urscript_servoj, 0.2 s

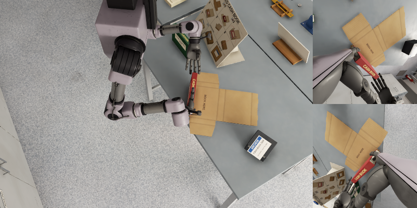R joints -20 9 129 57 -91 106, 313 -104 220, 8 100 -5, 9 -6 -99, 96, tips 23 -32 114, 30 143 97, 5 144 108, -20 145 97, -45 124 83. L joints -18 2 128 52 -96 104, 314 82 218, 6 -100 -5, -8 -6 99, 96, tips 23 32 114, 30 -143 97, 5 -145 108, -20 -145 97, -44 -122 85. Torso joints 614. Base. Camera 317 -881 1581, -12 46 -88, 99 17 -5
servoj([-0.3502, 0.1566, 2.2513, 0.9933, -1.5861, 1.8576]) # right
rq_move(0) # right
set_thumb([0.023, -0.032, 0.114]) # right
set_index([0.030, 0.143, 0.097]) # right
set_middle([0.005, 0.144, 0.108]) # right
set_ring([-0.020, 0.145, 0.097]) # right
set_little([-0.045, 0.124, 0.083]) # right
servoj([-0.3176, 0.0381, 2.2322, 0.9071, -1.6804, 1.8176]) # left
rq_move(0) # left
set_thumb([0.023, 0.032, 0.114]) # left
set_index([0.030, -0.143, 0.097]) # left
set_middle([0.005, -0.145, 0.108]) # left
set_ring([-0.020, -0.145, 0.097]) # left
set_little([-0.044, -0.122, 0.085]) # left
set_torso([0.614])
set_base([0.000, 0.000, 0.0000])

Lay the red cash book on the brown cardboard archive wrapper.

servoj([-0.3449, 0.0687, 2.2385, 0.9336, -1.6295, 1.8273]) # right
set_thumb([0.023, -0.032, 0.113]) # right
set_index([0.030, 0.143, 0.096]) # right
set_middle([0.005, 0.126, 0.121]) # right
set_little([-0.045, 0.124, 0.084]) # right
servoj([-0.3176, -0.0444, 2.2172, 0.8447, -1.7081, 1.7767]) # left
set_index([0.030, -0.143, 0.096]) # left
set_middle([0.005, -0.126, 0.121]) # left
set_little([-0.045, -0.122, 0.085]) # left
set_torso([0.613])
set_base([0.000, 0.000, -0.0002])
